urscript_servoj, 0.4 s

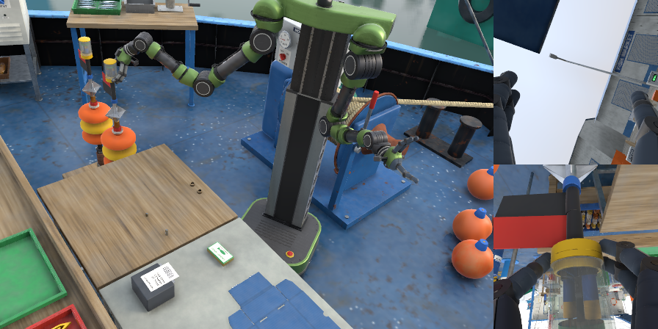R joints 74 37 87 -1 -71 -128, 331 -879 1155, 57 -24 -79, 38 92 0, 51, tips 0 -34 145, 12 34 146, -12 34 147. L joints 44 -20 141 1 -35 -1, 402 524 1298, 59 55 58, 43 40 -81, 126, tips 0 75 145, 12 -74 147, -12 -74 147. Torso joints 706. Base. Camera 1775 413 2178, -73 -28 -63, -43 90 10
servoj([1.2995, 0.6423, 1.5265, -0.0256, -1.2440, -2.2277]) # right
rq_move(153) # right
set_thumb([0.000, -0.034, 0.145]) # right
set_index([0.012, 0.034, 0.146]) # right
set_middle([-0.012, 0.034, 0.147]) # right
servoj([0.7642, -0.3524, 2.4554, 0.0199, -0.6064, -0.0165]) # left
rq_move(0) # left
set_thumb([0.000, 0.075, 0.145]) # left
set_index([0.012, -0.074, 0.147]) # left
set_middle([-0.012, -0.074, 0.147]) # left
set_torso([0.706])
set_base([0.000, 0.000, 0.0000])

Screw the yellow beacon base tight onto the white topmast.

servoj([1.0312, 0.7356, 1.3562, -0.9042, -1.7249, -1.2039]) # right
rq_move(183) # right
set_thumb([0.000, -0.019, 0.142]) # right
set_index([0.012, 0.022, 0.144]) # right
set_middle([-0.012, 0.022, 0.145]) # right
servoj([0.7609, -0.3544, 2.4572, 0.0154, -0.6050, -0.0129]) # left
set_base([0.000, 0.000, 0.0001])
